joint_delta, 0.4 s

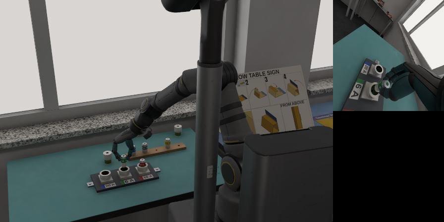R joints -13 22 17 108 41 30 -78, 425 286 87, 0 0 -100, 30 95 0, 14, tips 13 25 104, 20 53 105, 5 50 105. Torso joints 493. Base. Camera -775 436 792, 89 -23 -40, -25 -97 -1

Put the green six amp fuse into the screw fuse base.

R507516506500508488482487t501510497i499494498m500495498
